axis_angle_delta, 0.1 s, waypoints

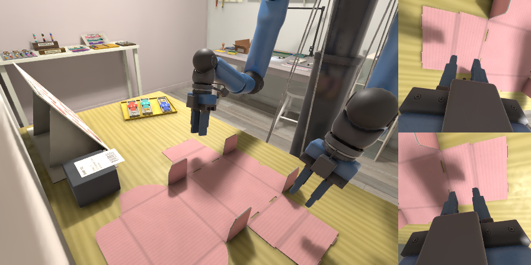R 523 -171 92, 27 18 -95, -6 -98 -20, 30. L 547 194 92, 24 -20 -95, -5 -98 20, 30. Base. Camera 972 285 467, -60 -61 -51, -72 70 2

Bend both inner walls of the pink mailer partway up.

right position: 1.2 -4.5 -2.1; rotation: -1.00 0.04 0.01 3.9
left position: 1.7 4.3 -2.1; rotation: 0.99 -0.11 -0.01 3.9
base: 0.0 0.0 0.0
